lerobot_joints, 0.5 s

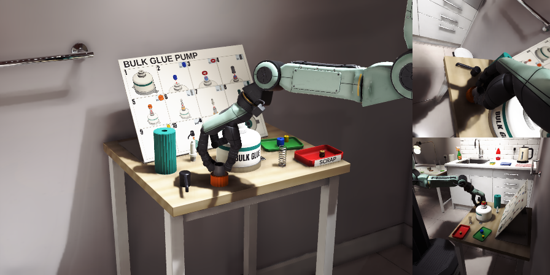R joints -23 -6 93 14 -53 -23, 470 225 53, 0 0 -100, 75 66 0, 20, tips 19 37 148, 31 76 149, 7 75 150, -14 51 67. Torso joints 768. Camera -647 963 607, 80 -50 -34, -53 -85 -1
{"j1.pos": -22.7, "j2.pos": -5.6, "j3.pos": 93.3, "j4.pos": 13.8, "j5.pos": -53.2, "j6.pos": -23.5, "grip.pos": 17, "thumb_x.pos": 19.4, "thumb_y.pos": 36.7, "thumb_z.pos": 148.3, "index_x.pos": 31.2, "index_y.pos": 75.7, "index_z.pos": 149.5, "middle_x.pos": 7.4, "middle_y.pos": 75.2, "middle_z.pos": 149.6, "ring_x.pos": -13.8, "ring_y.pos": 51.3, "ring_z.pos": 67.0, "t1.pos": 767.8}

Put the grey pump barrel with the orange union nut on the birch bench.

{"j1.pos": -22.6, "j2.pos": -5.7, "j3.pos": 93.3, "j4.pos": 13.5, "j5.pos": -52.8, "j6.pos": -23.0, "grip.pos": 4, "thumb_x.pos": 19.4, "thumb_y.pos": 44.6, "thumb_z.pos": 146.3, "index_x.pos": 30.2, "index_y.pos": 71.6, "index_z.pos": 148.4, "middle_x.pos": 7.4, "middle_y.pos": 71.1, "middle_z.pos": 148.6, "ring_x.pos": -13.8, "ring_y.pos": 51.4, "ring_z.pos": 66.9, "t1.pos": 767.8}
